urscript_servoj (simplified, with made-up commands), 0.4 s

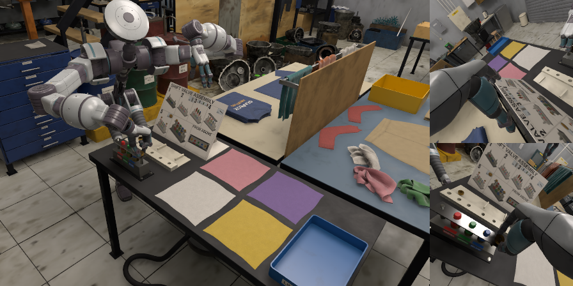R joints 125 43 -83 74 123 -86 -75, 814 -208 133, 0 0 -100, -29 96 0, 7, tips 13 39 154, 29 78 156, 9 55 88. L joints 138 57 -68 125 79 -98 64, 637 193 344, 0 0 -100, -100 0 0, 119, tips 22 14 152, 30 -130 154, 6 -130 154. Torso joints 287. Base. Camera 1962 -606 941, -69 48 -53, 54 84 5
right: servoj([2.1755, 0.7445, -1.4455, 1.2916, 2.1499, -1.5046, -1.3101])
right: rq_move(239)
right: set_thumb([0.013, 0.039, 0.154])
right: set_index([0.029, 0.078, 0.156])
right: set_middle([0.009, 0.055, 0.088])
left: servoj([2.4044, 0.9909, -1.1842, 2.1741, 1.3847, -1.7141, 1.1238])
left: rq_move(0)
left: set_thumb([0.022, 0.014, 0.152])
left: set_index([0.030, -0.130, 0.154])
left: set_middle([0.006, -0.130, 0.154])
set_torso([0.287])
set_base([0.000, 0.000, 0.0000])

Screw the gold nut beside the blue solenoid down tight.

right: servoj([2.1759, 0.7456, -1.4455, 1.2929, 2.1487, -1.5039, -1.3096])
right: rq_move(229)
right: set_thumb([0.021, 0.034, 0.153])
right: set_index([0.023, 0.083, 0.155])
set_base([0.000, 0.000, -0.0001])
